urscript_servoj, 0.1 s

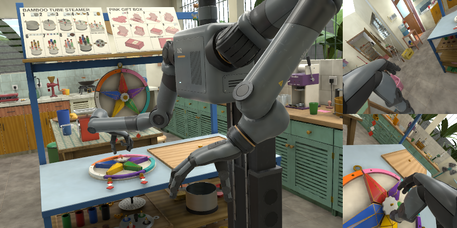R joints 4 19 37 72 -15 -113 127, 243 -621 922, -1 3 -100, -99 -16 1, 59, tips 16 9 124, 27 84 125, 6 84 125, -13 40 67. L joints 48 134 -97 134 -159 -17 -123, 300 368 1083, 18 -10 -98, -86 47 -20, 96, tips 17 13 122, 29 -106 123, 6 -107 125, -18 -107 121. Torso joints 852. Base. Camera 602 953 1381, -38 -91 -18, -92 39 -7
servoj([0.0747, 0.3339, 0.6412, 1.2633, -0.2687, -1.9766, 2.2101]) # right
rq_move(99) # right
set_thumb([0.016, 0.009, 0.124]) # right
set_index([0.027, 0.084, 0.125]) # right
set_middle([0.006, 0.084, 0.125]) # right
set_ring([-0.013, 0.040, 0.067]) # right
servoj([0.8461, 2.3465, -1.6975, 2.3414, -2.7805, -0.3042, -2.1516]) # left
rq_move(0) # left
set_thumb([0.017, 0.013, 0.122]) # left
set_index([0.029, -0.106, 0.123]) # left
set_middle([0.006, -0.107, 0.125]) # left
set_ring([-0.018, -0.107, 0.121]) # left
set_torso([0.852])
set_base([0.000, 0.000, 0.0000])

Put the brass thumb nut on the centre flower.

servoj([0.0604, 0.3308, 0.6477, 1.2768, -0.2680, -1.9743, 2.2021]) # right
rq_move(116) # right
set_thumb([0.016, 0.014, 0.124]) # right
set_index([0.026, 0.078, 0.125]) # right
set_middle([0.006, 0.078, 0.125]) # right
set_ring([-0.013, 0.040, 0.066]) # right
servoj([0.8467, 2.3477, -1.6988, 2.3418, -2.7803, -0.3050, -2.1527]) # left
set_base([0.000, 0.000, 0.0001])
